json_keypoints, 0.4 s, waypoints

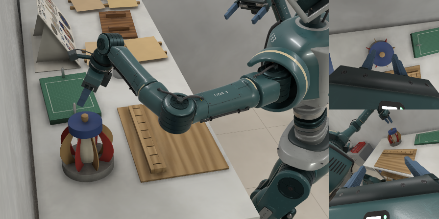R 330 -193 347, 14 93 -34, 96 -21 -19, 110. L 559 433 269, 39 17 -91, 41 -91 0, 46. Base. Camera -306 1463 1161, 40 -71 -57, -86 -51 3
{"right": {"points": [313.5, -304.6, 387.8, 267.7, -179.1, 359.7, 392.4, -206.6, 335.1]}, "left": {"points": [512.9, 412.8, 377.4, 572.8, 403.3, 268.8, 545.8, 463.2, 268.6]}, "base": [0.0, 0.0, 0.000]}

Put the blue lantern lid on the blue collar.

{"right": {"points": [313.7, -304.7, 387.6, 268.0, -179.2, 359.4, 392.6, -206.7, 334.9]}, "left": {"points": [512.7, 412.7, 403.4, 572.4, 403.4, 294.7, 545.4, 463.3, 294.5]}, "base": [0.0, 0.1, 0.000]}
